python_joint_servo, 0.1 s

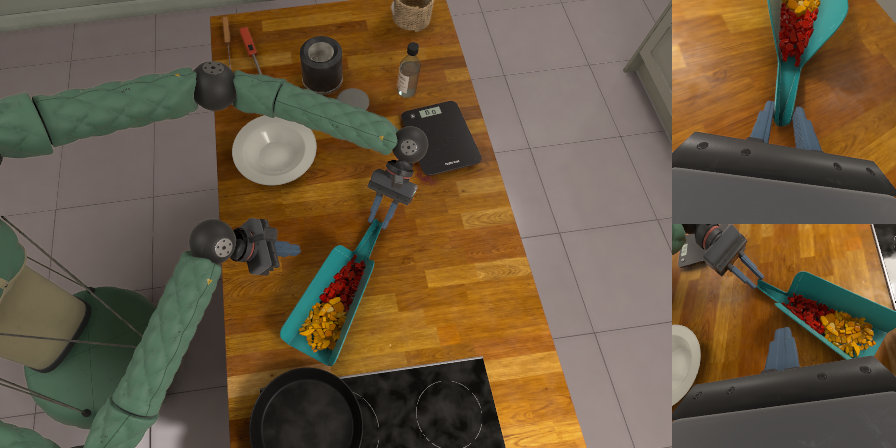R joints 69 -1 -73 94 36 -76 -134, 748 384 168, 53 46 -71, 66 -75 0, 0. L joints 64 55 -63 54 -58 92 -99, 875 589 34, -5 -74 -67, -100 7 0, 28. Torso joints 729. Camera 1035 34 1240, -19 38 -91, 91 41 -2
right.servo_j([1.200, -0.016, -1.271, 1.644, 0.629, -1.325, -2.333])
right.gripper.move(0.000)
left.servo_j([1.116, 0.960, -1.100, 0.945, -1.013, 1.608, -1.725])
left.gripper.move(0.028)
torso.move(0.729)

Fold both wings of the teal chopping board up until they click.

right.servo_j([1.177, 0.052, -1.263, 1.799, 0.575, -1.371, -2.278])
left.servo_j([1.117, 0.960, -1.099, 0.941, -1.011, 1.613, -1.724])
left.gripper.move(0.024)
